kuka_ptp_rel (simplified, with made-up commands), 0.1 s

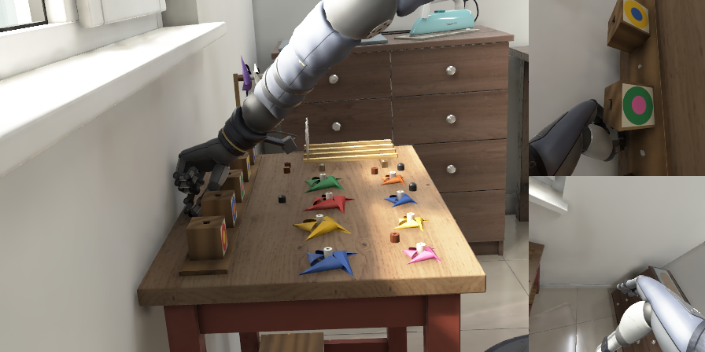R joints 76 49 -50 113 61 -99 50, 544 -226 389, 0 0 -100, 100 0 0, 96, tips 15 -12 123, 21 106 124, 4 106 125, -13 107 122, -28 104 102. L joints 51 61 -86 78 12 -39 46, 575 510 15, 9 56 -83, -99 15 0, 2, tips 15 -35 124, 16 -59 126, 6 -44 71, -10 -40 63, -21 -40 57. Torso joints 689. Base. Camera -263 1243 393, 64 -71 -29, -76 -65 -8

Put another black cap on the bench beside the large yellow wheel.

L: PTP_REL {A1 0.02, A2 0.11, A3 0.01, A4 0.19, A5 0.02, A6 -0.08, A7 -0.02}
L: GRIP(0.1)
L: SET_middle({middle_x 0.2, middle_y 0.0, middle_z -1.5})
